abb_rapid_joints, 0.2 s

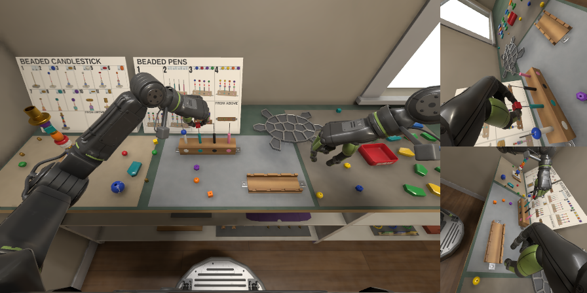R joints 117 81 -118 116 119 -58 -43, 380 -279 170, -2 1 -100, 34 94 0, 12, tips 15 28 124, 15 66 126, 6 44 74, -10 40 66, -21 39 59. L joints 55 29 -44 98 61 -74 -38, 550 77 145, 40 8 -91, -18 98 0, 4, tips 15 -34 124, 15 -61 125, 7 -45 64, -10 -42 58, -22 -41 52. Torso joints 402. Base. Head 0 50. Camera 99 -1 564, 64 0 -77, 0 -100 0
T_ROB_R: MoveAbsJ [117.2,80.6,-118.3,115.8,118.5,-58.4,-43.5], vmax, fine, tool0;
T_ROB_R: g_MoveTo 11.8;
T_ROB_R: Set_thumb [15.1,28.0,124.5];
T_ROB_R: Set_index [15.2,65.9,125.5];
T_ROB_R: Set_middle [6.1,43.6,74.2];
T_ROB_R: Set_ring [-9.7,40.1,65.8];
T_ROB_R: Set_little [-21.1,38.8,59.5];
T_ROB_L: MoveAbsJ [54.6,28.7,-44.3,98.5,61.0,-74.2,-37.8], vmax, fine, tool0;
T_ROB_L: g_MoveTo 3.6;
T_ROB_L: Set_thumb [15.5,-34.3,123.7];
T_ROB_L: Set_index [15.5,-60.9,125.2];
T_ROB_L: Set_middle [6.9,-44.8,64.1];
T_ROB_L: Set_ring [-9.8,-41.9,57.5];
T_ROB_L: Set_little [-21.7,-41.0,52.0];
Set_torso [401.9];
Set_base [0.0,0.0,0.0];
Set_head [0.1,50.1];

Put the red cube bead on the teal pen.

T_ROB_R: g_MoveTo 11.9;
T_ROB_R: Set_thumb [15.0,28.0,124.5];
T_ROB_R: Set_index [14.9,65.4,125.5];
T_ROB_R: Set_middle [6.0,43.9,73.9];
T_ROB_R: Set_ring [-9.8,40.0,66.0];
T_ROB_R: Set_little [-20.6,38.9,58.7];
T_ROB_L: MoveAbsJ [52.8,28.8,-44.8,98.0,60.0,-72.3,-38.7], vmax, fine, tool0;
T_ROB_L: g_MoveTo 0.0;
T_ROB_L: Set_thumb [15.9,-41.3,121.6];
T_ROB_L: Set_index [16.3,-54.3,122.9];
T_ROB_L: Set_middle [6.8,-44.8,64.0];
T_ROB_L: Set_ring [-10.0,-42.1,57.5];
T_ROB_L: Set_little [-21.4,-41.0,51.9];
Set_base [0.1,0.1,0.0];
